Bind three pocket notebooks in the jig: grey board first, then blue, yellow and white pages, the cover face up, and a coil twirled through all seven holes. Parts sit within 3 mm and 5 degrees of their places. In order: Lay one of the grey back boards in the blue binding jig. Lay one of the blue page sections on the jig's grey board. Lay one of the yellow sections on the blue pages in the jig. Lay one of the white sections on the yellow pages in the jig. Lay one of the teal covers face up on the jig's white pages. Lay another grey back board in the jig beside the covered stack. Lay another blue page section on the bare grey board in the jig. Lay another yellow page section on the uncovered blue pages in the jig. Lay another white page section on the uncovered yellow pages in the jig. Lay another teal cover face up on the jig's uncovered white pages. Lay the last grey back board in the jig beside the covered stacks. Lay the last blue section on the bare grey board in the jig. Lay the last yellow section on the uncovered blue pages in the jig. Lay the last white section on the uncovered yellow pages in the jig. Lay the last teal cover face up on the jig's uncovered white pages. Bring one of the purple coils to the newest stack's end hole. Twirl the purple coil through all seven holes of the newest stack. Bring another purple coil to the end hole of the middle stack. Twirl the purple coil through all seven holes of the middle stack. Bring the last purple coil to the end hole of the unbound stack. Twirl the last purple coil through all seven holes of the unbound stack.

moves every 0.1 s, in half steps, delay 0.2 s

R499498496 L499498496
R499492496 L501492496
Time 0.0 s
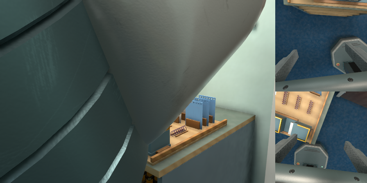C513 R539513423500600500582500443128e551458339 L420530442500600500583500444128e338476426

R501480496e497486506 L501478496e504482501
R501460496e497468506 L502458498e505462503
R501442496e497450506 L500442498e504446501
R499432496e495444507 L499432496e504440501
R499432496e493442507 L499432496e504438501
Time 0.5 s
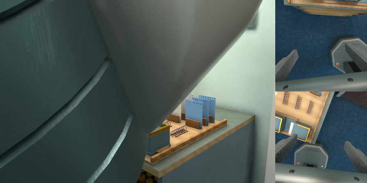C513 R540509423500600500582500443128e550454339 L420527442500600500583500444128e338472426

R499440496e495446507 L502438498e505442503
R499456496e499456506 L502454498e505450503
hold
hold
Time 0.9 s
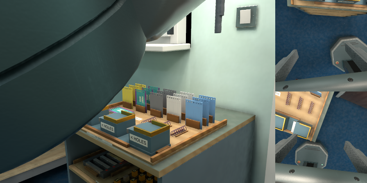C513 R539499423500600500582500443128e550444339 L420516442500600500583500444128e338462426

L499496496
hold
hold
hold
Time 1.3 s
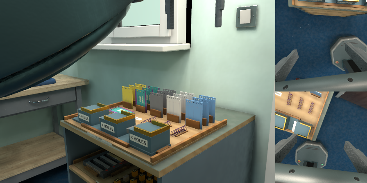C513 R539497423500600500582500443128e551443339 L420515442500600500583500444128e338460426

hold
B503505496
B508516489
B515529480
R497502506 B521541472
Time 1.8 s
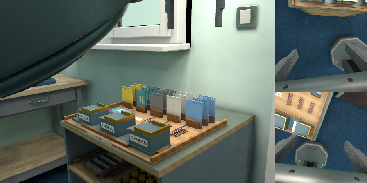C513 R540497423500600500582500442128e550443340 L421514443500600500582500442128e338460430

B525549467
B527553464
B528553463
B526550465
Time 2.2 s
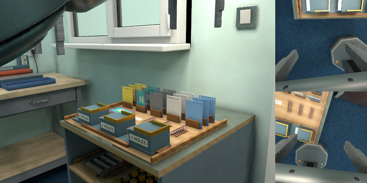C513 R542497433500600500576500435128e544443348 L425515464500600500576500435128e342460457

B523543469
B517533476
B511521485
hold
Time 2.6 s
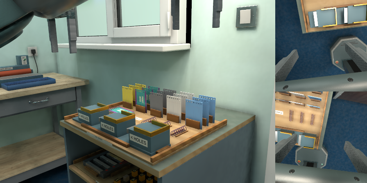C513 R545497441500600500570500428128e540443355 L432515483500600500570500428128e348460483

hold
hold
hold
hold
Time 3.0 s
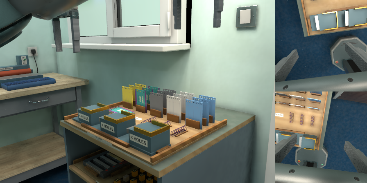C513 R546497440500600500569500428128e540442356 L433514483500600500569500428128e349460486

hold
hold
hold
hold
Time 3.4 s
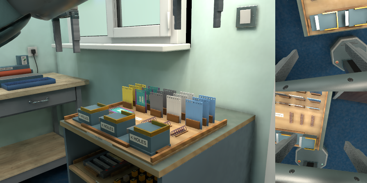C513 R546497442500600500569500428128e539443357 L433515484500600500569500428128e349460486

hold
hold
hold
R498504482 L520508499503500495460
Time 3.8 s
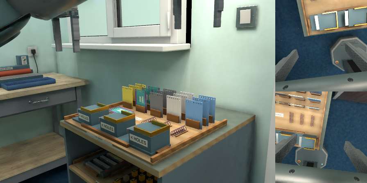C513 R546497441500600500569500428128e539443356 L433514484500600500569500428128e349460486

R497512462 L544520498509500491460
R499522432 L583538499518500483475
R497534406 L615554500525500476500
R496544381 L642566503530500470500
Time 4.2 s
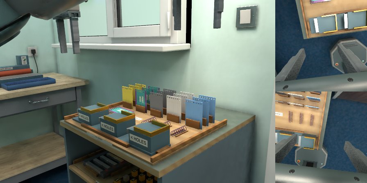C513 R545499437500600500569500428128e542443352 L438517484504600504569500428086e352460487

R493552366 L656572505532500465500e590516520
R490554356 L663576508533502463500e599518518
R490556352 L663580510533502461500e607526515
R489556350e542522365 L661582512533502461500
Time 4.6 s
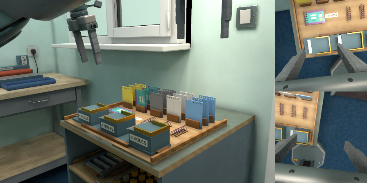C513 R545507417501600500569500428128e553444332 L462529486520596520570501428086e365462490

R490556352e536528368 L659586514533502463500
R489552362e527528377 L656588519531502463500
R491548376e521530392 L653592523530502466500
R493536404 L641592529528500468500
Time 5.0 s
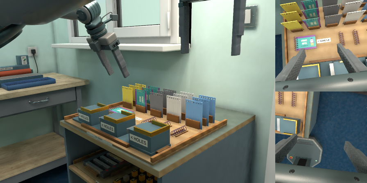C513 R544516394501600501569500428128e559448310 L487542489537585537569501428086e383469492

R494526430 L628590533524500472500
R494514458 L597576533517500479500
L565558531
L533534522
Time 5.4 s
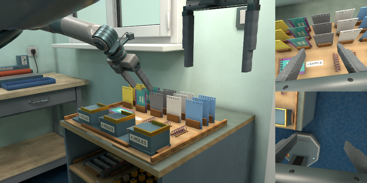C513 R543521381500600500569500428128e561451298 L509557494549573547569500428086e400482492

hold
L503504506
L500500502502500500500
hold
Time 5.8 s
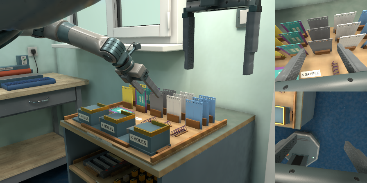C513 R543521380500600500569500428128e561451297 L513561497551571548569500428086e402486491

hold
hold
L496498499
R496496499 L496496499
L496496499
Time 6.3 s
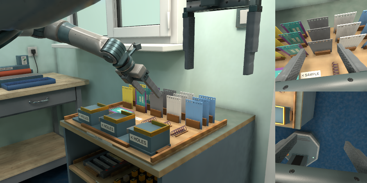C513 R543521380500600500569500428128e561451297 L513561497551571549569500428086e403486491

hold
R498498498
hold
hold
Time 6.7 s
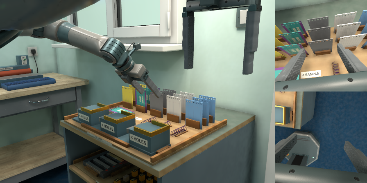C513 R543521380500600500569500428128e561451297 L513561497551571549569500428086e403486491

L503506504500500498500
L510516511
L517526518e520518495
L523530521e522518495
L521530521e521520493
L518526516e518516496
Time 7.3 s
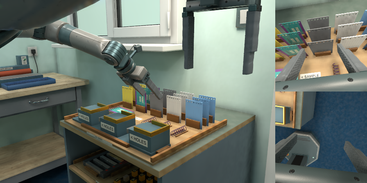C513 R543521380500600500569500428128e561451297 L515565499551571549569500428086e404488491

L512516511
L505508505502500498500
hold
L498500498
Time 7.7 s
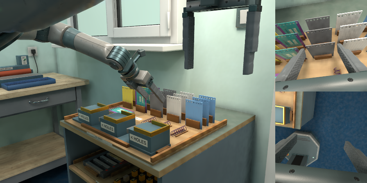C513 R543521380500600500569500428128e561451297 L518568502552571549569500428086e406490490

hold
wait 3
L500496498
hold
hold
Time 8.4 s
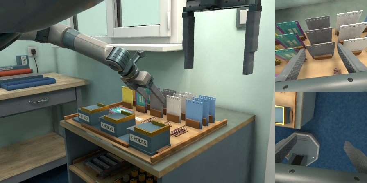C513 R543521380500600500569500428128e561451297 L518568501552570549569500428086e406491490

hold
R498498498 L498498500500500500485
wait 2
L498498498
L498494498
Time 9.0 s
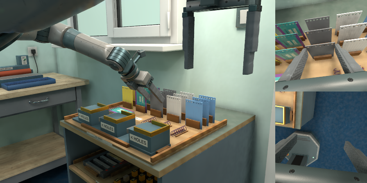C513 R543521380500600500569500428128e561451297 L518568502552570549569500428073e406491490

L498478498
L498456498
L498434498498500500500
L491422495494498501500e488450502
L470420484480486501500e478444503
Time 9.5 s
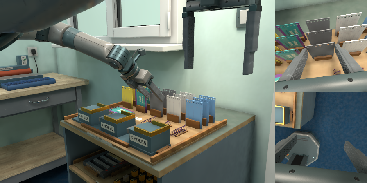C513 R543521380500600500569500428128e561451297 L518565501552570549569500428073e405488491

L441428468462474501500e464446505
L413440458444460502500e447454507
L397452456432452503500
L388468461424448505500
